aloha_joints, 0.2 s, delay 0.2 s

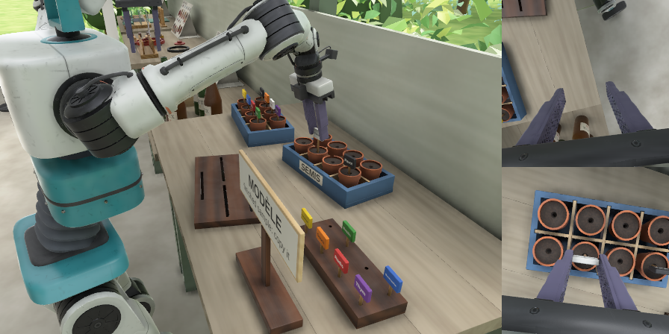R joints 114 13 -127 66 -66 64 52, 628 -124 130, 24 -3 -97, -12 -99 0, 39. L joints 142 69 -105 108 -61 115 -68, 340 351 323, 0 -1 -100, -93 37 0, 65. Torso joints 370. Base. Camera -71 -824 563, 49 73 -49, 82 -57 -2
[2.470, 1.201, -1.830, 1.887, -1.059, 2.012, -1.193, 0.51, 1.981, 0.223, -2.217, 1.159, -1.160, 1.123, 0.905, 0.30, 0.370, 0.000, 0.000, 0.000]

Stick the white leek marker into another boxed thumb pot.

[2.470, 1.201, -1.830, 1.886, -1.060, 2.012, -1.193, 0.51, 1.926, 0.237, -2.181, 1.168, -1.229, 1.114, 0.934, 0.23, 0.370, 0.000, 0.000, 0.000]
